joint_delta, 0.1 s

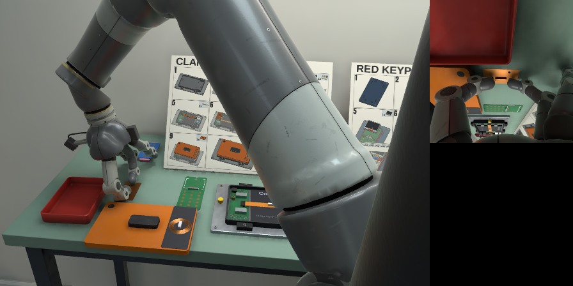R joints -17 40 4 86 -36 76 33, 617 150 10, -9 -23 -97, 89 -45 2, 23, tips 0 -25 158, 30 121 160, 0 22 161, -30 125 156. Torso joints 667. Base. Camera -76 219 476, 82 -33 -46, -37 -93 2

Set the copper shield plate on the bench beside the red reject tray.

R500495500498498509495499t500500500i500503498m500500499r500499501 B500500500
